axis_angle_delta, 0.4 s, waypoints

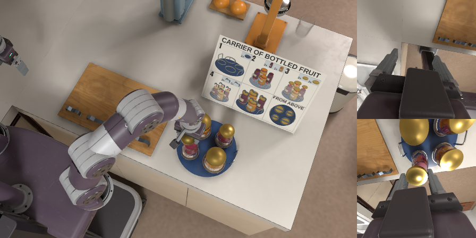R 378 -376 1098, 0 1 -100, -1 -100 -1, 56. L 333 303 1183, 0 0 -100, 0 -100 0, 94. Base. Camera -11 -515 2330, 33 15 -93, 41 -91 0

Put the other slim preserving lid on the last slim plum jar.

right position: -0.3 -1.3 0.4; rotation: -0.98 0.14 0.15 0.8; gripper: 4.7
left position: 0.0 0.0 0.0
base: 0.0 0.0 0.0
